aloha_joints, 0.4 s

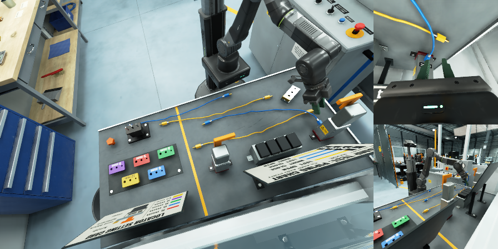R joints -8 32 67 12 50 -22, 703 57 81, 49 22 -84, -42 91 0, 31. Torso joints 296. Base. Camera 875 -513 789, -47 4 -88, 40 90 -17
[-0.133, 0.553, 1.175, 0.206, 0.874, -0.386, 0.28, 0.296, 0.000, 0.000, 0.000]

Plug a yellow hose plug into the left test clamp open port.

[-0.044, 0.588, 1.069, 0.451, 1.111, -0.937, 0.28, 0.296, 0.000, 0.000, 0.000]
